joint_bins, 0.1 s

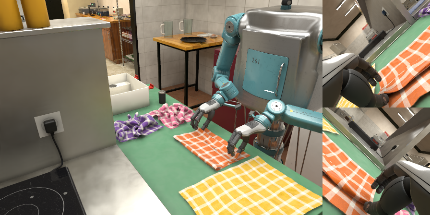R joints -2 24 -51 123 -44 -66 64, 377 -103 31, 43 -1 -90, 90 0 43, 31, tips 15 24 124, 21 70 125, 4 70 125. L joints -1 27 -50 124 -42 -65 65, 381 114 31, 43 0 -90, -90 -1 -43, 30, tips 15 -24 124, 21 -69 125, 4 -69 125. Torso joints 349. Base. Camera 1006 643 601, -45 -78 -44, -86 51 -3

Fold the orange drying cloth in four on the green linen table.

130 127 130 130 139 122 121 82 128 128 128 128 128 128 128 128 128 131 126 130 130 139 121 121 80 128 128 128 128 128 128 128 128 128 128 128 128 128
